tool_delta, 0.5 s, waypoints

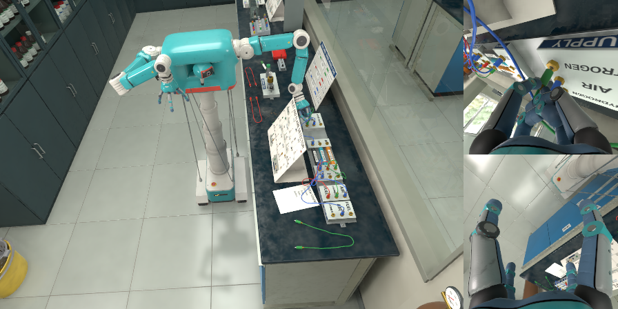R -382 936 1238, 0 100 0, 100 0 3, 126, tips 0 -73 123, 72 0 123, 0 72 123, -72 0 123. L 371 1293 1424, 33 71 -62, -35 70 62, 0, tips 0 -18 96, 8 0 124, 0 17 68, -8 0 125. Base. Camera 2226, -6 74 67, 100 8 0

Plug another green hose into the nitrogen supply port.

R500500500t500500500 L501509508500500500500t500494489i497500496m500501511r503500497
